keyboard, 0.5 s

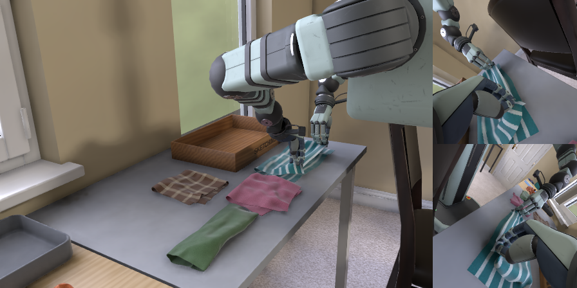R 332 437 1246, 8 99 -12, -58 -5 -81, 0, tips 14 36 102, 17 48 105, 3 48 105, -10 43 102. L 215 439 1082, 16 99 -4, -55 5 -83, 0, tips 13 -37 102, 18 -47 105, 4 -45 104, -10 -42 102. Base. Camera 1223, -1 33 94, 100 4 0

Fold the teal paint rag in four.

R> d5 f2 s4 k1 l2 L> d6 f2 s4 k1 l2
